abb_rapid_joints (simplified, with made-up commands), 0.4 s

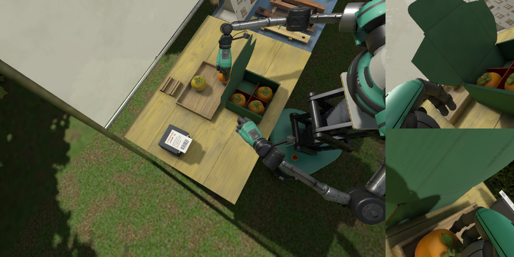R joints 70 30 -50 48 98 -83 -85, 612 -194 861, 5 10 -99, -2 99 10, 46, tips 15 5 125, 16 87 126, 6 44 63, -10 42 57, -22 42 51. L joints 42 55 -36 103 98 -47 -40, 539 146 935, 21 -36 -91, -46 78 -42, 40, tips 15 -19 125, 24 -74 125, 6 -74 125, -10 -40 66, -22 -39 59. Torso joints 242. Base. Camera 676 453 1809, 10 -33 -94, -99 -4 -10
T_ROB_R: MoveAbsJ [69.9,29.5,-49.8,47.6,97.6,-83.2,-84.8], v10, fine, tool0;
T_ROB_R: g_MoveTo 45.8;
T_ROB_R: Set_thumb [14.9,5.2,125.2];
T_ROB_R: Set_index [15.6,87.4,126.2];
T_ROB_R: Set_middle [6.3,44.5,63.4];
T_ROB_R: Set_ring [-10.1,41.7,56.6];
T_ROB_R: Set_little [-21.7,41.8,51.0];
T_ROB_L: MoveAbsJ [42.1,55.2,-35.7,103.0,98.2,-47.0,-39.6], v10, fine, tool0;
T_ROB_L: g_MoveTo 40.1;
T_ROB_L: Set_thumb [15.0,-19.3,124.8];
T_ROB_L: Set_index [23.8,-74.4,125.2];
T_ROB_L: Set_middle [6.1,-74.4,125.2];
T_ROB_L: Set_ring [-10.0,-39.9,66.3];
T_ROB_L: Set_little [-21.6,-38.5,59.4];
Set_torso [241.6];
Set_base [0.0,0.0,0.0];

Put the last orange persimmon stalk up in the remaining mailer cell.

T_ROB_R: MoveAbsJ [71.6,30.9,-48.8,50.8,97.7,-85.4,-81.4], v80, fine, tool0;
T_ROB_R: g_MoveTo 30.7;
T_ROB_R: Set_thumb [15.4,20.0,124.7];
T_ROB_R: Set_index [16.1,74.1,125.9];
T_ROB_R: Set_middle [6.3,44.6,63.1];
T_ROB_R: Set_ring [-10.0,43.0,55.8];
T_ROB_R: Set_little [-21.3,41.9,50.6];
T_ROB_L: MoveAbsJ [42.1,55.3,-35.7,103.1,98.3,-46.9,-39.6], v10, fine, tool0;
T_ROB_L: g_MoveTo 39.9;
T_ROB_L: Set_index [23.7,-73.8,125.4];
T_ROB_L: Set_middle [6.1,-74.7,125.0];
T_ROB_L: Set_ring [-9.4,-40.0,66.0];
T_ROB_L: Set_little [-21.4,-38.5,59.4];
Set_base [0.0,0.1,0.0];
